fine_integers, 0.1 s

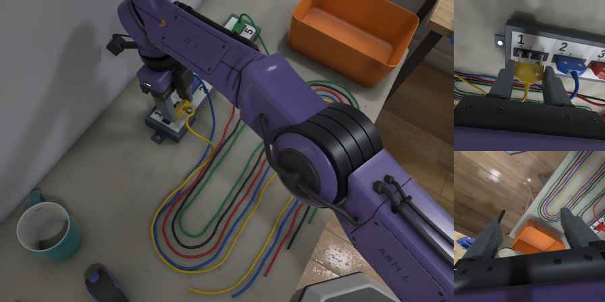R 420 50 360, 0 0 -100, 0 100 0, 94. L 602 470 64, -14 -15 -98, 70 -71 1, 45. Camera 203 543 701, 40 -20 -89, -25 -96 10
41991,4982,35970,1,31407,11,9400,60186,47029,6403,28155,11493,-2909,4480

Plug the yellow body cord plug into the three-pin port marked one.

42094,5038,35926,1,31417,4,9400,60219,47058,6104,28147,11483,-2934,4315
